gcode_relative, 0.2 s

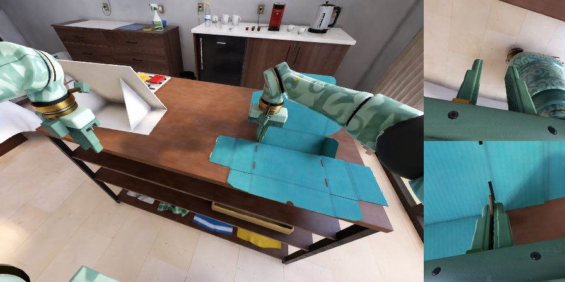R 634 -33 59, -1 2 -100, 0 100 2, 2. L 384 428 131, 0 0 -100, 1 -100 0, 30. Base. Head 16 46. Camera 197 23 453, 67 19 -72, 28 -96 0

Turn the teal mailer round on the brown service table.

T1 G91 G1 X2.0 Y0.6 Z0.9 A0.1 B2.2 C-0.3 S0.1
